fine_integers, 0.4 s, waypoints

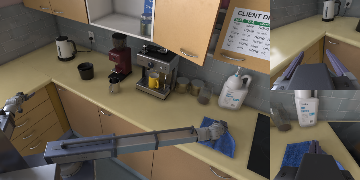R 126 -1123 992, 50 -74 -45, -83 -56 0, 1. L 679 170 991, 89 0 -46, 0 -100 0, 80. Camera -498 -420 1906, 75 -15 -65, -20 -98 0
12647,-112312,99214,20462,-10964,12670,132,67937,17024,99115,-26805,39,-16346,8000

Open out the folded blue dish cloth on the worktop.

11319,-118059,97798,17977,-14258,10301,0,67942,17040,99104,-26802,39,-16351,8000
